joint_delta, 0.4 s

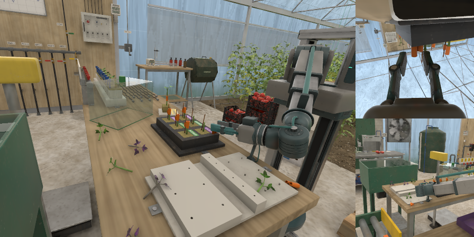R joints -29 71 106 105 -79 -96 -70, 680 98 934, 33 -93 -14, 94 34 0, 33. Torso joints 695. Camera 1099 542 1174, -46 -81 -35, -88 47 7

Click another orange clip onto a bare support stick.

R576626481481893598371500
